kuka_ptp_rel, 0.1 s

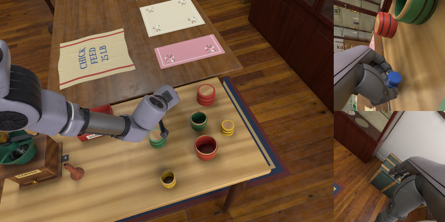R joints 28 -15 57 161 50 -170, 623 -10 216, 0 0 -100, 100 0 0, 96, tips 15 -12 123, 26 105 124, 5 106 125, -16 106 122, -40 102 103. L joints -16 6 57 -75 -38 71, 260 428 31, -20 57 -80, -94 -33 0, 25, tips 15 -29 123, 22 -69 125, 5 -67 125, -11 -40 63, -27 -38 57. Torso joints 703. Base. Camera 172 -55 664, 12 57 -81, 93 -34 -11

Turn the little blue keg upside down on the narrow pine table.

L: PTP_REL {A1 -1.12, A2 0.58, A3 2.60, A4 3.66, A5 1.71, A6 -0.35}
L: GRIP(9.9)
L: SET_thumb({thumb_x 0.1, thumb_y -1.3, thumb_z -0.1})
L: SET_index({index_x 0.0, index_y 1.4, index_z -0.1})
L: SET_middle({middle_x 0.0, middle_y 1.0, middle_z -0.1})
L: SET_little({little_x -0.1, little_y 0.0, little_z -1.7})
